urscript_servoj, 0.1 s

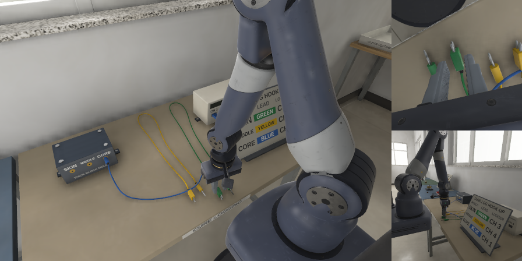R joints -19 38 128 0 14 -151, 296 80 36, -1 0 -100, 18 98 0, 24. Torso joints 532. Base. Camera -18 364 645, 64 -40 -66, -53 -85 -1
servoj([-0.3262, 0.6625, 2.2399, -0.0001, 0.2480, -2.6350])
rq_move(200)
set_torso([0.532])
set_base([0.000, 0.000, 0.0000])

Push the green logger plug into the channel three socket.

servoj([-0.3291, 0.7041, 2.2378, -0.0022, 0.2081, -2.6376])
rq_move(255)
set_base([0.000, 0.000, -0.0002])
